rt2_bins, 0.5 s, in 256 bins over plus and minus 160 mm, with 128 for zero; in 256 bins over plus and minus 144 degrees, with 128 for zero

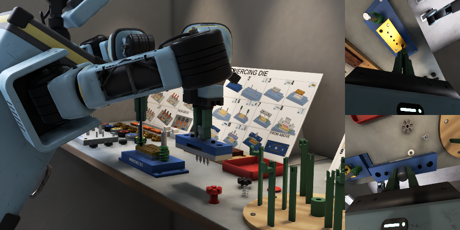R 436 -237 143, 1 0 -100, 8 -100 0, 24. L 402 73 142, 0 0 -100, -72 69 0, 4. Base. Camera -185 -1345 384, 43 89 -15, 90 -44 0

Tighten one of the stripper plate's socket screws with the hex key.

0 128 128 128 128 128 128 254 128 128 120 128 128 127 254 128 128 128
